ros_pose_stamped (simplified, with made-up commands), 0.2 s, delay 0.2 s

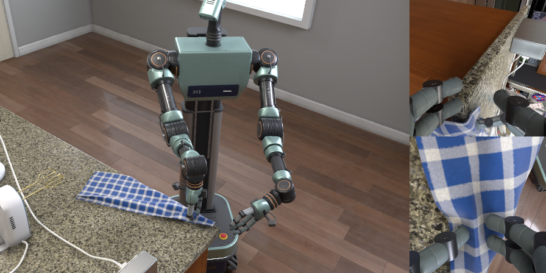R 627 -153 933, -3 2 -100, -90 44 3, 16, tips 0 -17 145, 12 16 147, -12 16 146. L 713 -15 939, 32 -87 -37, 29 -28 91, 31, tips 0 25 145, 12 -23 146, -12 -23 146. Camera 1742 -362 2061, -81 17 -56, 17 98 6
right_pose: {position: {x: 0.6266, y: -0.1527, z: 0.9331}, orientation: {x: 0.531, y: -0.847, z: -0.014, w: 0.007}}
right_gripper: {position: 0.0159}
right_thumb: {thumb_x: 0.0000, thumb_y: -0.0170, thumb_z: 0.1454}
right_index: {index_x: 0.0115, index_y: 0.0158, index_z: 0.1468}
right_middle: {middle_x: -0.0115, middle_y: 0.0163, middle_z: 0.1465}
left_pose: {position: {x: 0.7132, y: -0.0150, z: 0.9392}, orientation: {x: 0.800, y: 0.215, z: 0.048, w: 0.558}}
left_gripper: {position: 0.0306}
left_thumb: {thumb_x: 0.0000, thumb_y: 0.0246, thumb_z: 0.1453}
left_index: {index_x: 0.0115, index_y: -0.0231, index_z: 0.1465}
left_middle: {middle_x: -0.0115, middle_y: -0.0230, middle_z: 0.1465}

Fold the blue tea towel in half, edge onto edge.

right_pose: {position: {x: 0.6420, y: -0.1671, z: 0.9276}, orientation: {x: 0.521, y: -0.853, z: -0.019, w: 0.012}}
right_gripper: {position: 0.0193}
right_thumb: {thumb_x: 0.0000, thumb_y: -0.0199, thumb_z: 0.1466}
right_index: {index_x: 0.0115, index_y: 0.0168, index_z: 0.1468}
right_middle: {middle_x: -0.0115, middle_y: 0.0161, middle_z: 0.1467}
left_pose: {position: {x: 0.7136, y: -0.0148, z: 0.9388}, orientation: {x: 0.800, y: 0.216, z: 0.048, w: 0.558}}
left_gripper: {position: 0.0304}
left_thumb: {thumb_x: 0.0000, thumb_y: 0.0244, thumb_z: 0.1452}
left_index: {index_x: 0.0115, index_y: -0.0230, index_z: 0.1465}
left_middle: {middle_x: -0.0115, middle_y: -0.0238, middle_z: 0.1465}
